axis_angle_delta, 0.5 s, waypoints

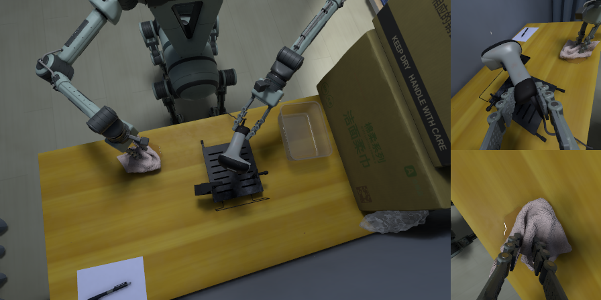R 588 -290 41, 12 13 -98, 71 -70 -1, 22. L 640 64 188, 53 -62 -58, -79 -61 -7, 39. Camera 854 -126 886, -22 16 -96, 26 96 10

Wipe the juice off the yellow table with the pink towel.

right position: 2.2 2.1 -0.1; rotation: -0.13 -0.99 0.08 0.7; gripper: 1.3
left position: 0.1 0.0 0.0; rotation: -0.56 -0.82 -0.13 0.2; gripper: 3.0
